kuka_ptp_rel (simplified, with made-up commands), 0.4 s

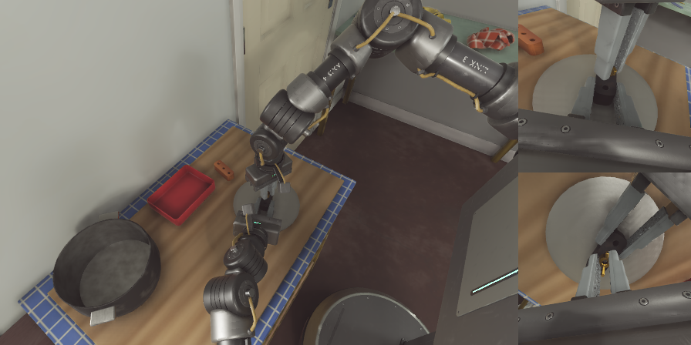R joints 111 -4 -132 87 -47 23 -155, 544 -41 70, 0 0 -100, 40 91 0, 13. L joints 41 29 -56 101 -33 -8 -130, 537 -17 48, 30 -89 -34, -95 -32 0, 26. Torso joints 679. Base. Camera 339 349 706, 32 -54 -78, -85 -53 2

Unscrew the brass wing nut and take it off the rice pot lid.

R: PTP_REL {A1 0.37, A2 -0.07, A3 -0.25, A4 0.05, A5 0.32, A6 0.35, A7 -2.37}
R: GRIP(45.2)
L: GRIP(0.0)
